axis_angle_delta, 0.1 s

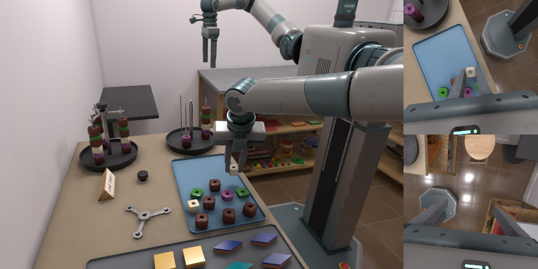R 408 -442 238, 0 0 -100, 0 -100 0, 128. L 518 226 65, -8 -31 -95, -97 26 0, 26. Base. Camera 775 837 496, -23 -87 -44, -97 25 1

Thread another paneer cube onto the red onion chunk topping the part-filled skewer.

right position: 0.1 -0.1 0.0; rotation: 0.97 0.25 -0.01 0.1
left position: 1.9 -4.7 4.2; gripper: 2.4
base: 0.0 0.0 0.0
